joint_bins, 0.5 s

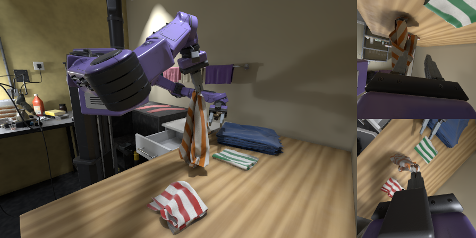R joints 80 46 126 126 -51 -117 3, 429 -84 1187, 25 33 -91, 87 34 36, 3. L joints 55 49 114 87 -29 -79 -60, 515 98 995, -17 -87 -47, 98 -19 0, 44. Torso joints 828. Base. Camera 450 -720 1230, -15 95 -26, 99 16 1

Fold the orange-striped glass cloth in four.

128 129 131 128 131 127 61 12 107 151 141 157 135 143 120 120 128 128 128 128
